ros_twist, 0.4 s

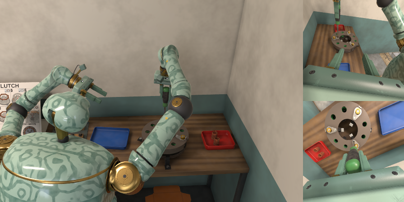R 612 -265 268, -2 1 -100, -6 100 1, 29. L 495 9 285, 0 -91 -42, -100 0 0, 52. Base. Camera -515 -482 991, 81 21 -55, 26 -97 2

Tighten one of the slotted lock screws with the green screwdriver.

right_twist: {linear: {x: -0.001, y: 0.004, z: 0.004}, angular: {x: 0.00, y: 0.01, z: 1.72}}
right_gripper: {position: 0.000}
left_twist: {linear: {x: 0.000, y: 0.000, z: 0.000}, angular: {x: 0.00, y: 0.00, z: 0.00}}
left_gripper: {position: 0.052}
cmd_vel: {linear: {x: 0.000, y: 0.000}, angular: {z: 0.000}}
